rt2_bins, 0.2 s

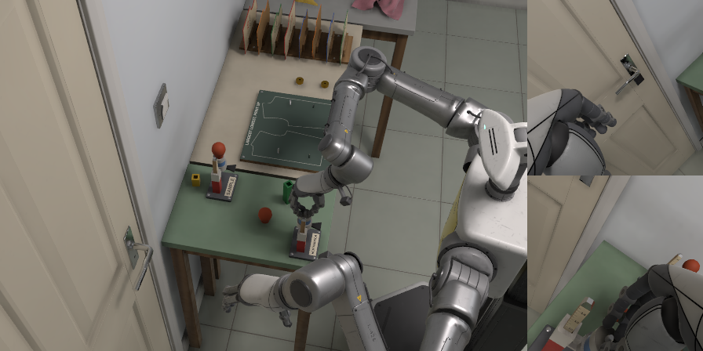R 499 68 122, -1 4 -100, 99 17 0, 12, tips 16 36 134, 26 67 135, 7 60 133, -11 44 62. L 455 500 373, 0 0 -100, -100 0 0, 104, tips 9 10 133, 25 -112 135, 6 -113 135, -11 -113 131. Base. Camera 235 1039 1566, 23 -57 -79, -92 -38 1

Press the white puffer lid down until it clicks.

0 132 126 144 128 128 128 214 127 118 129 128 136 129 128 136 129 128 128 131 128 128 128 128 128 128 0 128 128 128 128 128 128 128 128 128 128 128 128 128 128 128
